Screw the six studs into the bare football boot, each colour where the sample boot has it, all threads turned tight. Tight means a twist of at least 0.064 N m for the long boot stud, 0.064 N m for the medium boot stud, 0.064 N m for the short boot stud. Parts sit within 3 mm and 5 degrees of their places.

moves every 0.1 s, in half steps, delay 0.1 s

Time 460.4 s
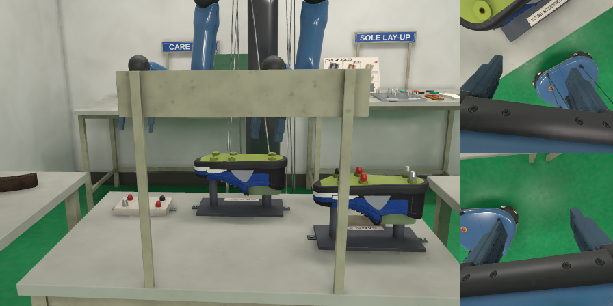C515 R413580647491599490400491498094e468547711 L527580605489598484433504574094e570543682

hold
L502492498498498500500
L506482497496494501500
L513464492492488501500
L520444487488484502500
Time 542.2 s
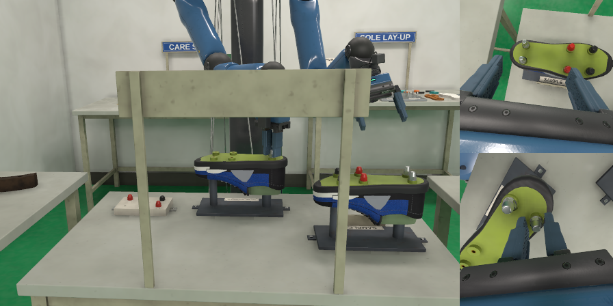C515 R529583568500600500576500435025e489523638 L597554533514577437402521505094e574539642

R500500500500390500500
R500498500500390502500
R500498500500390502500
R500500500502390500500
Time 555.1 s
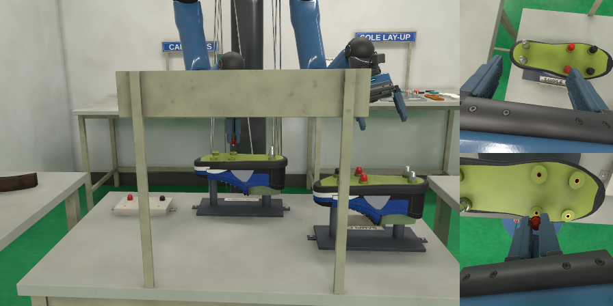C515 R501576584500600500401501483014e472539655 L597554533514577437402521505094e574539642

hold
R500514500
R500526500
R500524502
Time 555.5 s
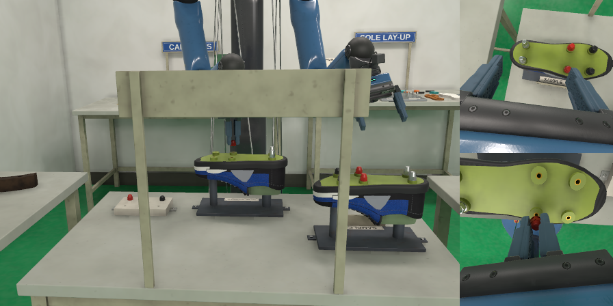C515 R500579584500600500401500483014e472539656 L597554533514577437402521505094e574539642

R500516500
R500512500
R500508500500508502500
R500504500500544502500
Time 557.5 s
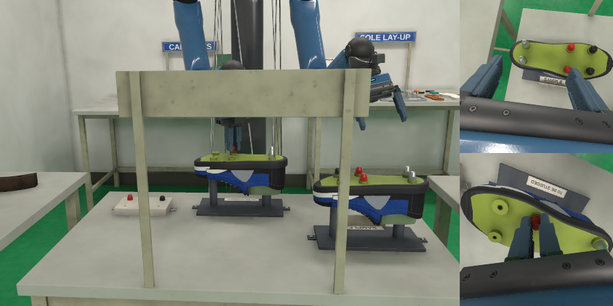C515 R501582583500600500594500534014e472539656 L597554533514577437402521505094e574539642

R500500502500602500500
R500500502500602500500
R500500502500602500500
R500500502500604500500
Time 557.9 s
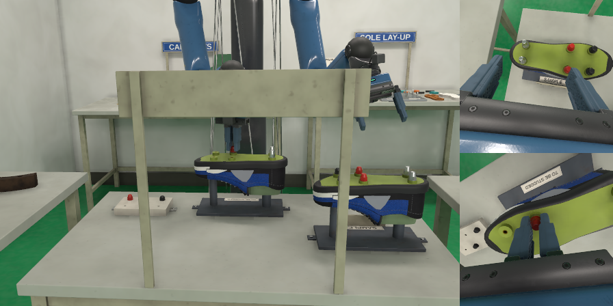C515 R500583583500600500591500458014e472539657 L597554533514577437402521505094e574539642

R500500502500604500500
R500500502500602500500
R500500502500602500500
R500500502500602500500
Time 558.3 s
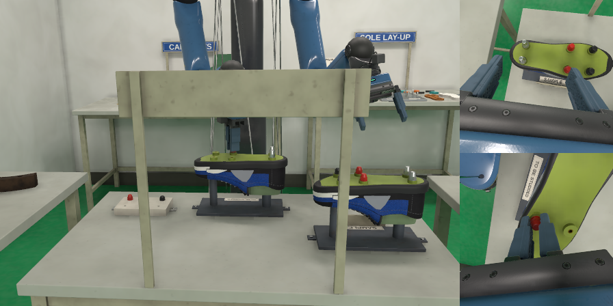C515 R500583583500600500535500406014e472539657 L597554533514577437402521505094e574539642

R500500502500604500500
R500500500500604500500
R500500500500602500500
R500500500500602500500
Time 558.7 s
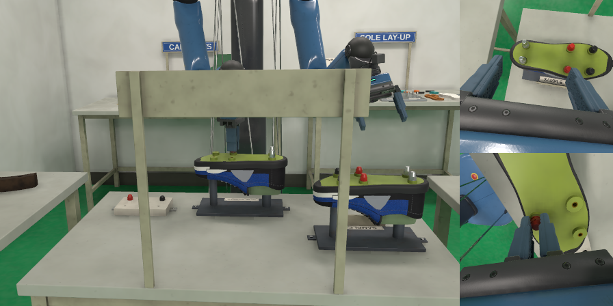C515 R500583584500600500458500409014e472539657 L597554533514577437402521505094e574539642

R500500500500596500500
R500500500500560500500
R500500500500522500500
hold
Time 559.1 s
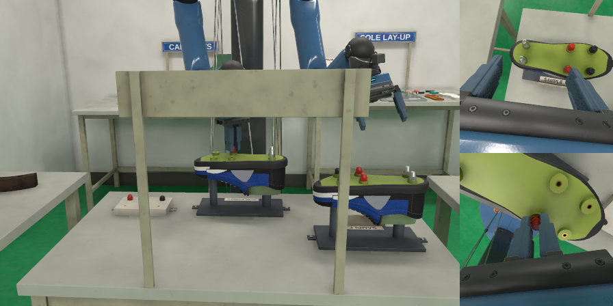C515 R500583584500600500417500445014e472539657 L597554533514577437402521505094e574539642

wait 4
R500502500
hold
hold
R500502500500500500511
hold
hold
hold
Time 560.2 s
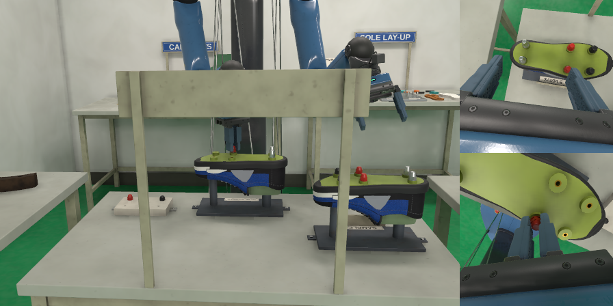C515 R500583584500600500416500445015e472539657 L597554533514577437402521505094e574539642

hold
hold
R500498500500476500500
R500498500500432500500
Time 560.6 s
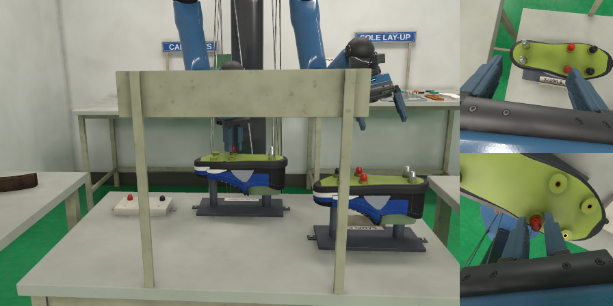C515 R501583584500600500418500443025e472539657 L597554533514577437402521505094e574539642

R500500500500404500500
R500500500500396500500
R500500502500394500500
R500498502500394500500
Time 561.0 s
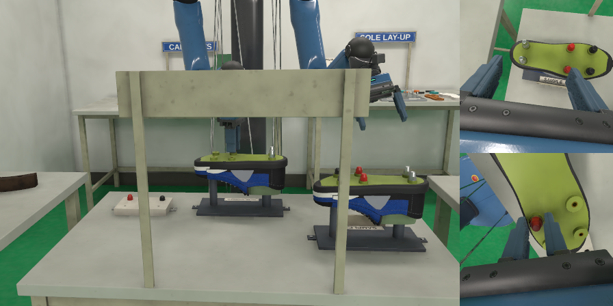C515 R501583583500600500475500403025e472539657 L597554533514577437402521505094e574539642

R500498500500394500500
R500500500500394500500
R500500500500394500500
R500500500500394500500
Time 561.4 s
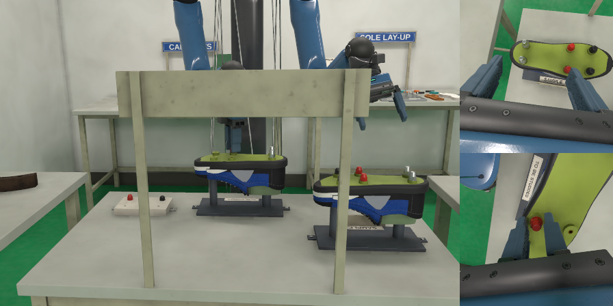C515 R501583584500600500552500415025e472539657 L597554533514577437402521505094e574539642

R500498500500394500500
R500500500500394500500
R500500500500394500500
R500500502500394500500
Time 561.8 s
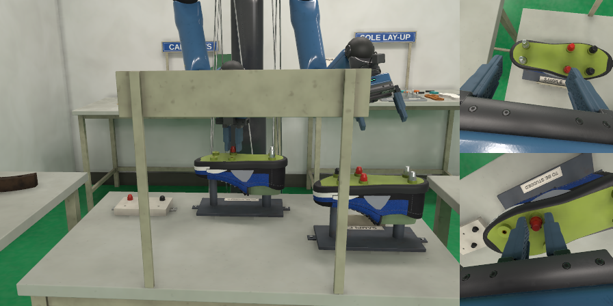C515 R501583583500600500598500479025e472539657 L597554533514577437402521505094e574539642

R500498502500394500500
R500498500500394502500
R500500500500394502500
R500500500500394500500
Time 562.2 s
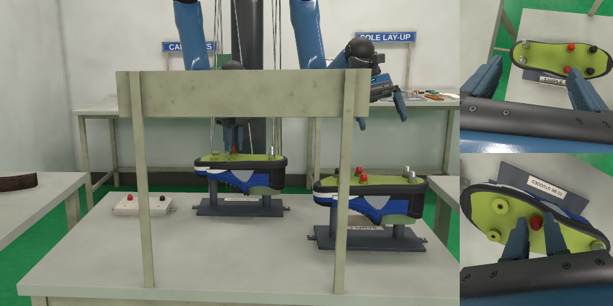C515 R501583583500600500583500556025e472539657 L597554533514577437402521505094e574539642

R500500500500394500500
R498500500500394500500
R498500500500394500500
R500498500500394500500
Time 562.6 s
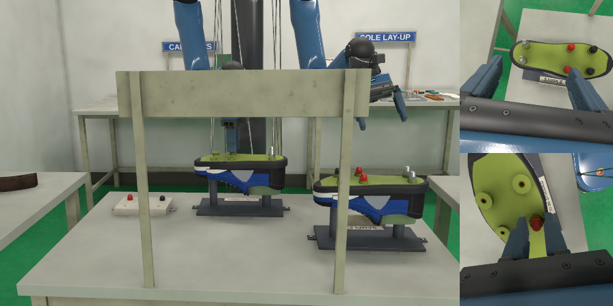C515 R500583583500600500517500599025e472539657 L597554533514577437402521505094e574539642

R500498502500394500500
R500500502500394500500
R500500500500394500500
R500500500500394500500
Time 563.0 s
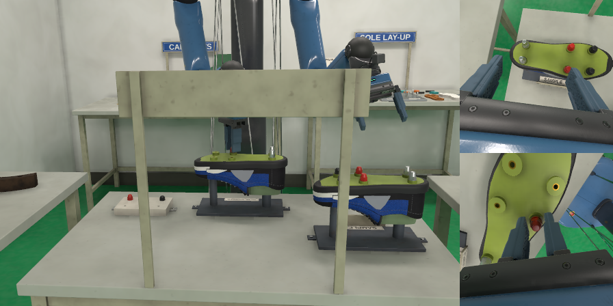C515 R501583584500600500441500581025e472540657 L597554533514577437402521505094e574539642

R500500500500418500500
R500500500500462500500
R500498500
hold
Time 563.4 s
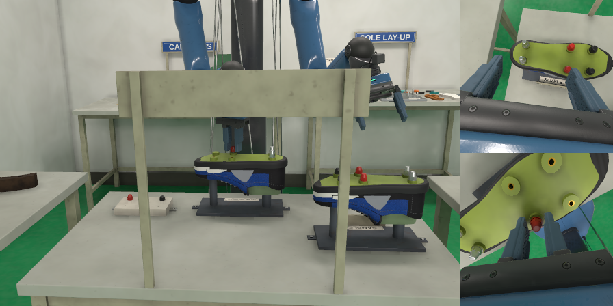C515 R501583583500600500411500545025e472539657 L597554533514577437402521505094e574539642

hold
R500500500500500500484
hold
hold
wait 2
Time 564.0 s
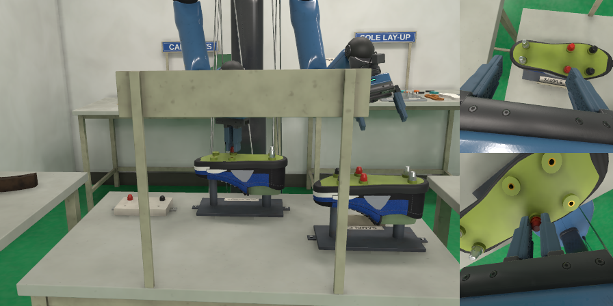C515 R501583583500600500411500545015e472539657 L597554533514577437402521505094e574539642

hold
R500498502500524500494
R500500502500568500500
R500500502500596500500
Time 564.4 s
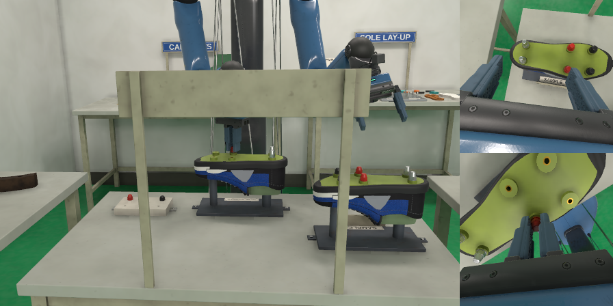C515 R501583583500600500418500557014e472539657 L597554533514577437402521505094e574539642

R500500502500604500500
R500500500500606500500
R500500500500606500500
R500500500500606500500
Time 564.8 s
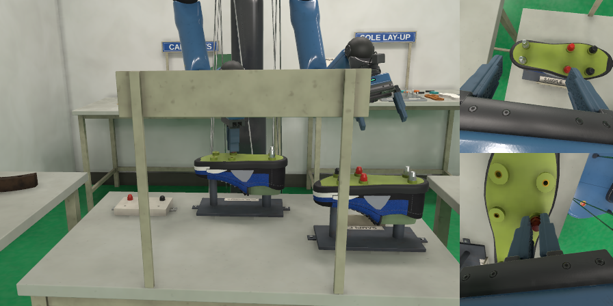C515 R500583583500600500483500599014e472539657 L597554533514577437402521505094e574539642

R500500500500606500500
R500500500500606500500
R500500500500606500500
R500500500500606500500
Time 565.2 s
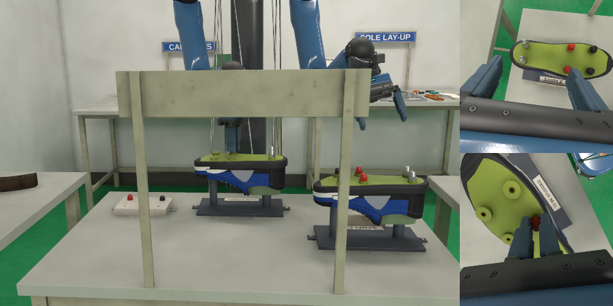C515 R500583584500600500560500580014e472539657 L597554533514577437402521505094e574539642

R500500500500606500500
R500500500500606500500
R500500500500606500500
R500500500500606500500
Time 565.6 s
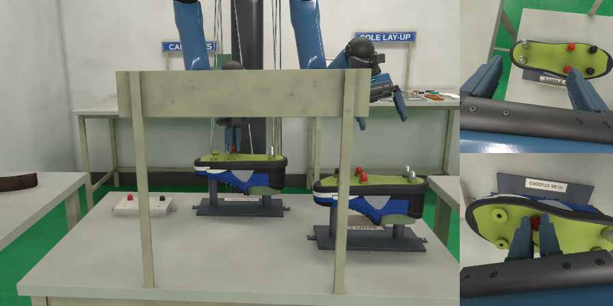C515 R501583584500600500599500513014e472539657 L597554533514577437402521505094e574539642

R500500500500606500500
R500500500498606500500
R500500500498606500500
R500500500500606500500
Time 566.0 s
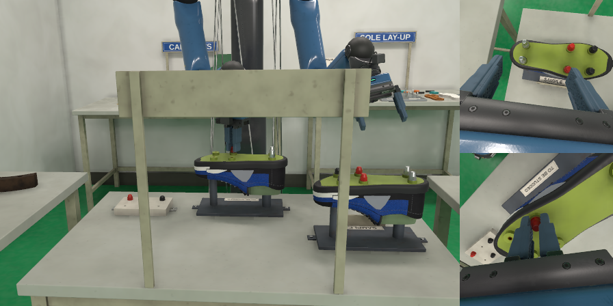C515 R501583584500600500578500437014e472539657 L597554533514577437402521505094e574539642

R500500500500606500500
R500500500500606500500
R500500500500606500500
R500500500500606500500
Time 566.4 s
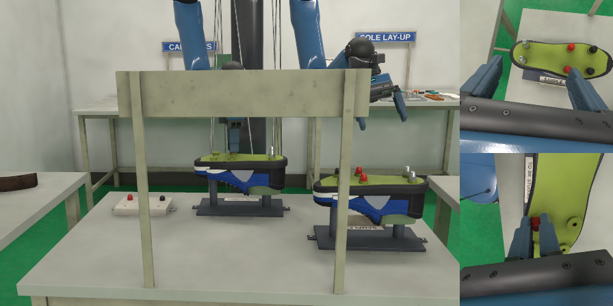C515 R501583584500600500509500400014e472539656 L597554533514577437402521505094e574539642

R500500500498606500500
R500500500498606500500
R500500500500606500500
R500500500500582500500
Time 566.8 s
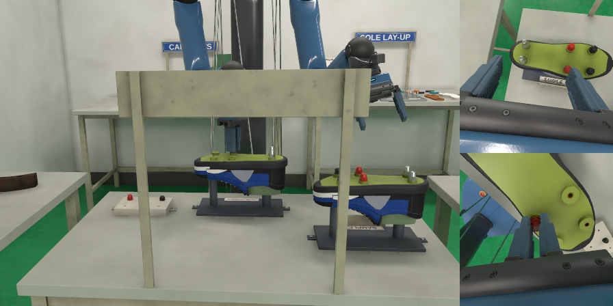C515 R501583583500600500434500425014e472539657 L597554533514577437402521505094e574539642

R500500500500538500500
hold
hold
R500500500500500500511
hold
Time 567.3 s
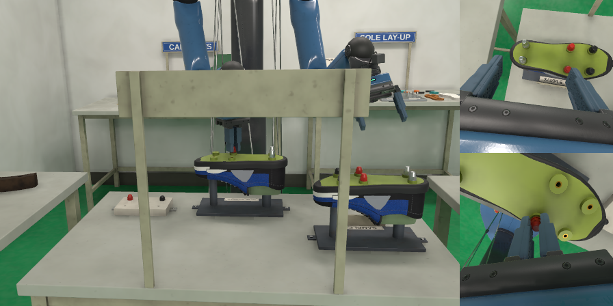C515 R501583583500600500417500445014e472539657 L597554533514577437402521505094e574539642

hold
hold
R500500502500492500500
R500498502500456500500
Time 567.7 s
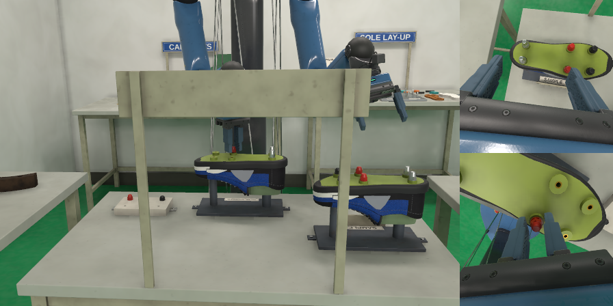C515 R501583583500600500417500444025e472539657 L597554533514577437402521505094e574539642

R500498500500416500500
R500498500500398500500
R498500500500394500500
R500500500500394500500
